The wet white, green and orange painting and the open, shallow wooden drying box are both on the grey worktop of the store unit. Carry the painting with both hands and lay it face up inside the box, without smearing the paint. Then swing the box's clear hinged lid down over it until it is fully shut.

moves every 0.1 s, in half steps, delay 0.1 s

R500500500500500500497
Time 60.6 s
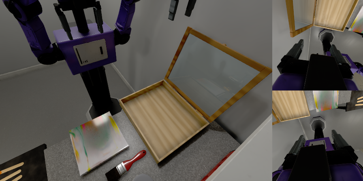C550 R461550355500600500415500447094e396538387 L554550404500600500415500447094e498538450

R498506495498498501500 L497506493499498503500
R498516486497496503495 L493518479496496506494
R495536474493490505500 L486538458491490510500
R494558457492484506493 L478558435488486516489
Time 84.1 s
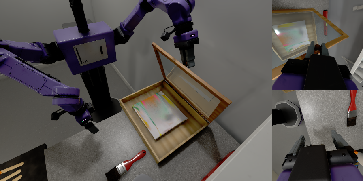C550 R455636313515599504552495415094e374561347 L558579350530582451514445418024e521547457

L394576440509534485500
L401582443511534484500
L404590446512534484500
L409596448514534483500e476508441
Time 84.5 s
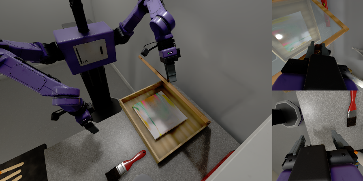C550 R455636313515599504552495415094e373561347 L540593338528581449492449414024e519548449

L414602453516532482500
L421608456518532481500
L428614460522532480500
L434620464523530479500
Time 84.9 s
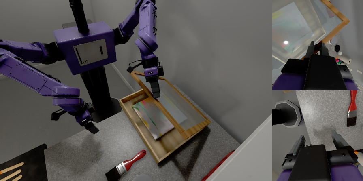C550 R455636313515599504552495415094e373561347 L526609330528583452473459413024e514550438

L440624468524530476500
L448626473524530476500e458538420
L456626476524528476500
L466618482523526477500
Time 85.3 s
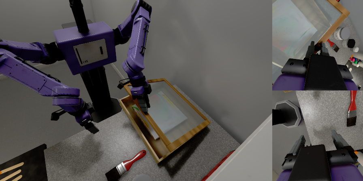C550 R455636313515599504552495415094e373561347 L517629325532585459454476414024e508556425

L472606486521522478500
L481584491518518481500
L487566495513514485500
L492548497509510490500
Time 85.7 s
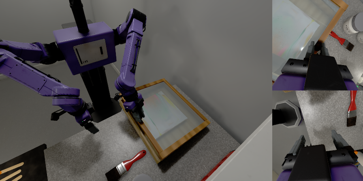C550 R455636313515599504552495415094e373561347 L513646322538586465443492418024e503563416

L493536499507508490500
L496528500506506493500
L496524500504506494500
L497520499505506496500
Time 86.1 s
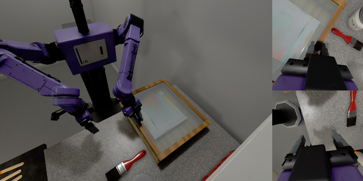C550 R455636313515599504552495415094e373561347 L512652322541585467440498420024e501566413

L497516499
L498510501503504497500
hold
hold
